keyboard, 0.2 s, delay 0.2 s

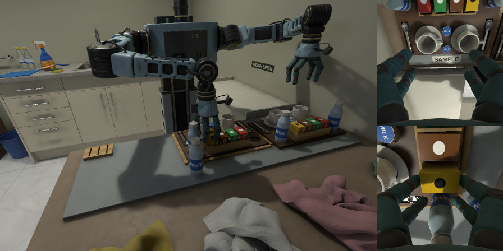R 49 332 576, 1 100 0, 30 0 -96, 47, tips 19 -31 131, 19 31 131, -19 27 131, -19 -27 130. L 449 198 764, 0 100 0, -97 0 -25, 79, tips 19 48 131, 19 -47 132, -19 -48 131, -19 48 131. Base. Camera 420, -2 45 89, 100 4 0

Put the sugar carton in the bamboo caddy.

R> f5 x15 thumb 0 0 -1 index 0 2 0
